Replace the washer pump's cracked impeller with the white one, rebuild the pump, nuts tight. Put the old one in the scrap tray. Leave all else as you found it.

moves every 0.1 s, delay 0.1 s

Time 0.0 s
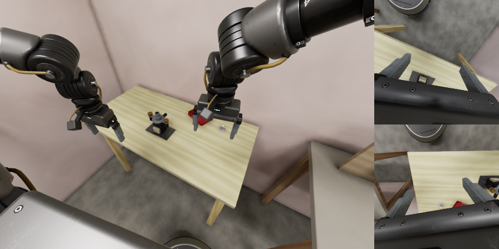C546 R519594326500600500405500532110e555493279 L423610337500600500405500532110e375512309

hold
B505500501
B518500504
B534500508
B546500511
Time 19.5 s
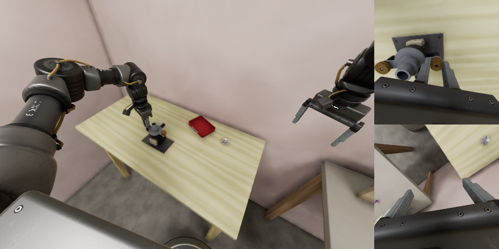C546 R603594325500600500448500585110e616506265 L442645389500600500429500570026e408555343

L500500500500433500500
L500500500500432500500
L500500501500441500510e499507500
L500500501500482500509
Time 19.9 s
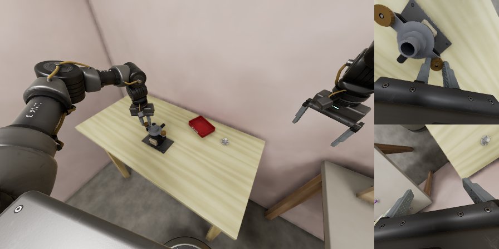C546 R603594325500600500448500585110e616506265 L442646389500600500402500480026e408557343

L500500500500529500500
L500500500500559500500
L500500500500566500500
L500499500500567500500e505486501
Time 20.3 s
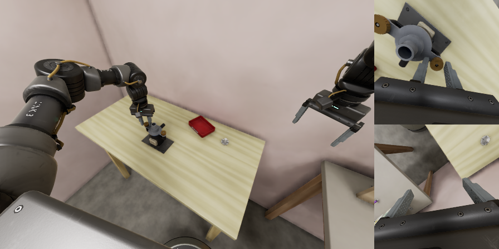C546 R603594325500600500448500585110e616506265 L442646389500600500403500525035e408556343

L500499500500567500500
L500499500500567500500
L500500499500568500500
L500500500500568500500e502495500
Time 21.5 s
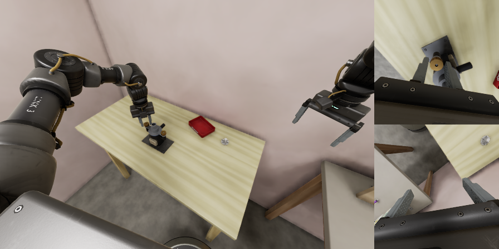C546 R603595325500600500448500585110e616506265 L442646389500600500598500520035e410550343

L500500499500567499500e497500499
L500499500500568500500e499503500
L500500500500568500500
L500500500500567500500e500500500
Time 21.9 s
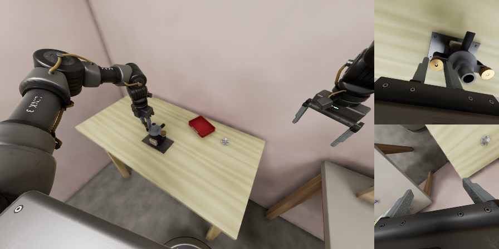C546 R603595325500600500448500585110e616506265 L442646389500600500569500428035e410550343

L500500500500567500500e500500500
L500499500500567500500
L500499500500567500500
L500500499500567500500
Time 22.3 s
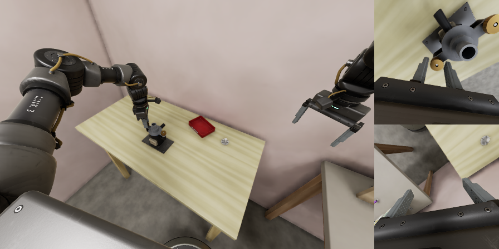C546 R603595325500600500448500585110e616506265 L442646389500600500498500400035e410550343

L500500500500563499500
L500500500500542500500
L500499500500519500500
hold
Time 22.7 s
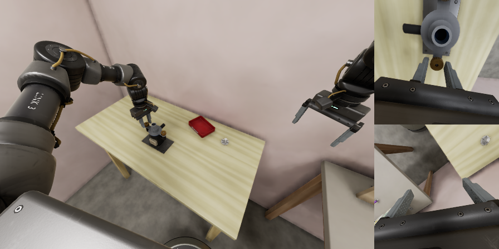C546 R603595325500600500448500585110e616506266 L442646389500600500434500425035e412546343

hold
L500500500
L500500500500486500483
L500500500500463500500
L500500500500442500500
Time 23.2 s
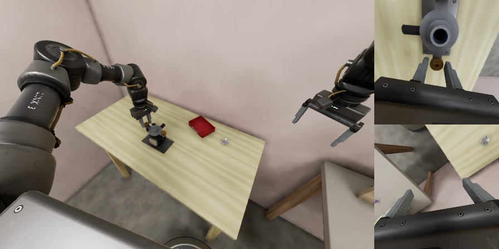C546 R603595325500600500448500585110e616506266 L442646389500600500436500423035e412546343

L500500500500434500500
L500500500500433500500
L500500500500433500500
L500500500500432500490
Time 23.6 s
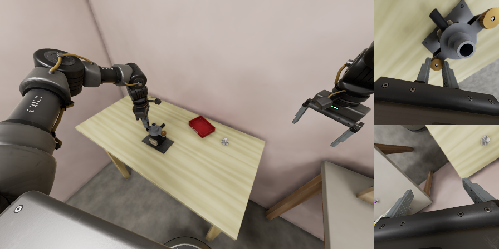C546 R603595325500600500448500585110e616506265 L442646389500600500512500401026e410551343

L500500500500432500500
L500500500500433500500e497505500
L500500500500433500500
L500500500500433500500e499499500
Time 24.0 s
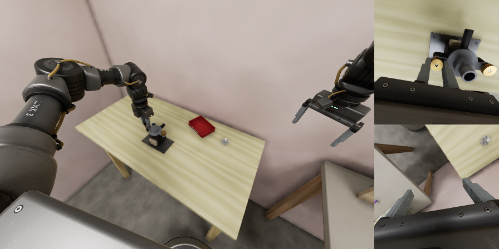C546 R603595325500600500448500585110e616506265 L442646389500600500585500448025e408555343

L500500500500433500500
L500500500500433500500e500498500
L500500500500433500500
L500500500500433500500e500498500
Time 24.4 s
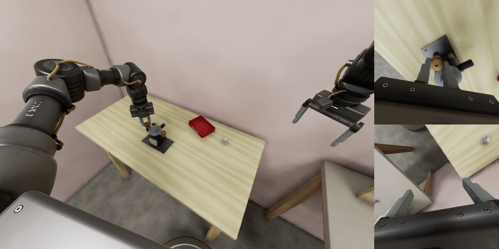C546 R603595325500600500448500585110e616506266 L442646389500600500594500534025e408556343

L500500500500433500500e500497500
L500500500500433500500
L500500500500432500500e501501499
L500500500500432500500e500501500
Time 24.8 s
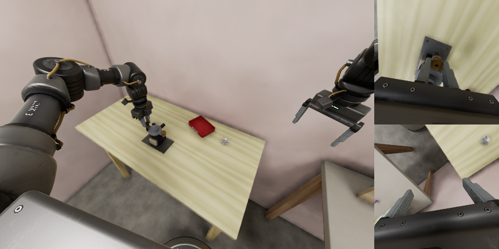C546 R603594325500600500448500585110e616506266 L442645389500600500533500594025e408555343

L500500500500432500500e502497500
L500500500500432500500
L500500500500433500500e500501500
L500500500500433500500e502498500
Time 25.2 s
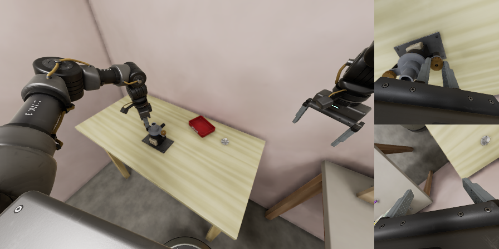C546 R603594325500600500448500585110e616505265 L442645389500600500437500578025e408555343

L500500500500433500500e500498501
L500500500500433500500
L500500500500433500500
L500500500500459500510
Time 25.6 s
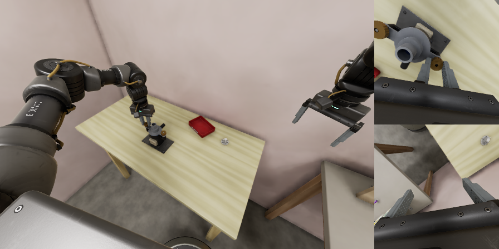C546 R603595325500600500448500585110e616506266 L442646389500600500401500511025e408556343

L500500500500507499500e500496499
L500500500500547499500
L500499500500565500500
L500499500500568500500
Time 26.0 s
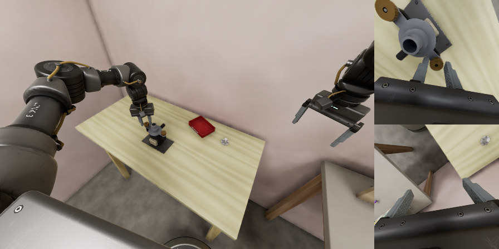C546 R603595325500600500448500585110e616506265 L442646389500600500400500502035e408556343

L500500500500567500500e506487501
L500500499500567500500
L500499500500567500500
L500500500500567500500e501495500
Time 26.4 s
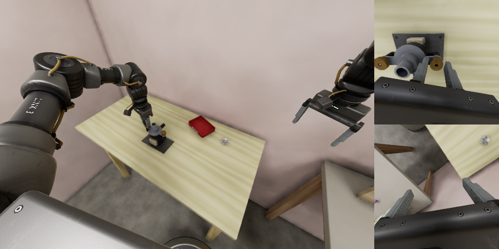C546 R603594325500600500448500585110e616506265 L442645389500600500440500580035e409551343

L500500500500567500500e500499500
L500500500500567500500
L500500500500567500500e500500500
L500500500500568500500e499502500
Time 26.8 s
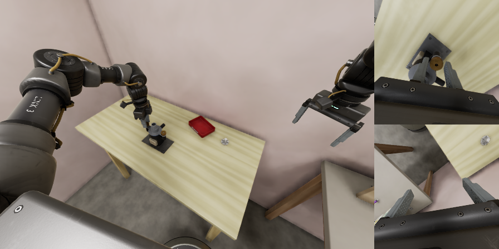C546 R603595325500600500448500585110e616506265 L442646389500600500524500597035e410550343

L500500499500567500500
L500500500500567500500e500500500
L500500500500567499500
L500500500500567499500e497500499
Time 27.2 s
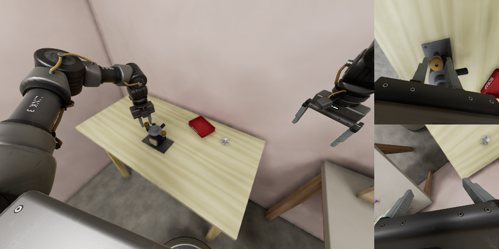C546 R603595325500600500448500585110e616506266 L442646389500600500591501541035e410550343

L500500500500568500500e499502500
L500500499501567500500
L500500500500567500500e500499500
L500500500500567500500e500500500
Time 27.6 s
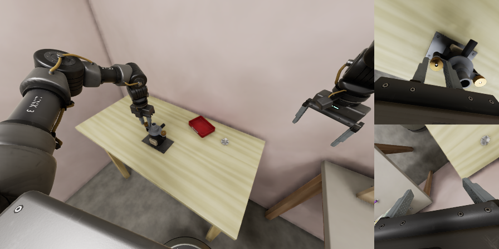C546 R603595325500600500448500585110e616506265 L442646389500600500589500454035e410550343

L500500500500567500500e500500500
L500500500500567500500e499502500
L500500500500568500500
L500500500500568500500
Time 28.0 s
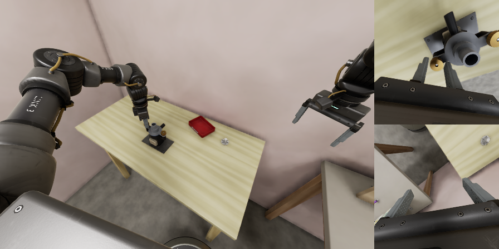C546 R603595325500600500448500585110e616506265 L442646389500600500520500402035e410550343

L500499500500567500500
L500499499500554500500
L500500499500530500500
L500500500
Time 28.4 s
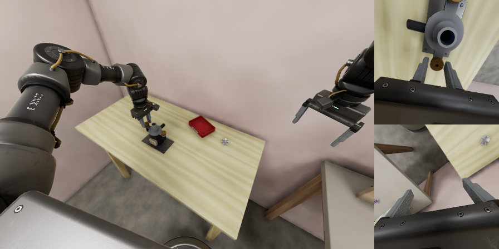C546 R603594325500600500448500585110e616506265 L442646389500600500439500420035e411547343

hold
hold
L500500500500475500483
L500500500500450500500
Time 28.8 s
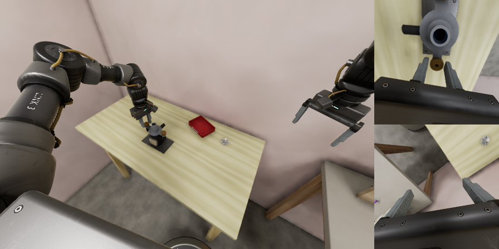C546 R603594325500600500448500585110e616506265 L442646389500600500433500426035e412546343

L500500499500435500500
L500500500500433500500
L500500500500433500500
L500500500500433500500
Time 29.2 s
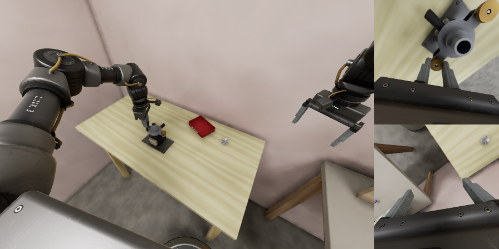C546 R603594325500600500448500585110e616506265 L442646389500600500500500400026e410550343

L500499500500432500490
L500499500500432500500e496508500
L500499500500432500500e498501500
L500499500500433500500e500498500
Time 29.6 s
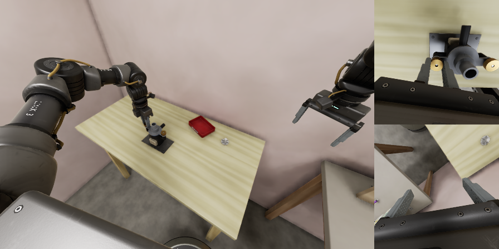C546 R603595325500600500448500585110e616506265 L442646389500600500579500438025e408555343

L500499500500433500500
L500499500500433500500e499498500
L500499500500433500500
L500499500500433500500e501496500
